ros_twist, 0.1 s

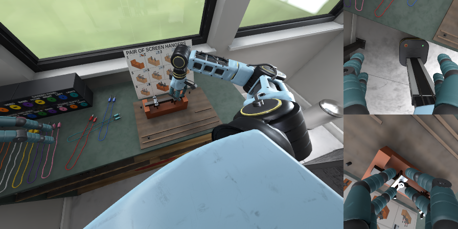R 422 -314 151, 0 0 -100, -32 95 0, 14, tips 18 -15 131, 19 15 131, -19 15 131, -19 -15 131. L 361 199 379, 0 0 -100, 0 -100 0, 112, tips 19 66 131, 19 -66 131, -19 -66 131, -19 66 131. Base. Head -36 58. Camera 108 -41 629, 42 -31 -85, -59 -81 0

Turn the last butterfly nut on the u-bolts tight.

right_twist: {linear: {x: 0.031, y: -0.030, z: -0.006}, angular: {x: 0.03, y: 0.02, z: 2.10}}
right_gripper: {position: 0.014}
right_thumb: {thumb_x: 0.000, thumb_y: 0.000, thumb_z: 0.000}
right_index: {index_x: 0.000, index_y: 0.000, index_z: 0.000}
right_middle: {middle_x: 0.000, middle_y: 0.000, middle_z: 0.000}
right_ring: {ring_x: 0.000, ring_y: 0.000, ring_z: 0.000}
left_twist: {linear: {x: 0.000, y: 0.000, z: 0.000}, angular: {x: 0.00, y: 0.00, z: 0.00}}
left_gripper: {position: 0.112}
left_thumb: {thumb_x: 0.000, thumb_y: 0.000, thumb_z: 0.000}
left_index: {index_x: 0.000, index_y: 0.000, index_z: 0.000}
left_middle: {middle_x: 0.000, middle_y: 0.000, middle_z: 0.000}
left_ring: {ring_x: 0.000, ring_y: 0.000, ring_z: 0.000}
cmd_vel: {linear: {x: 0.000, y: 0.000}, angular: {z: 0.00}}
head: {pan: 0.00, tilt: 0.00}
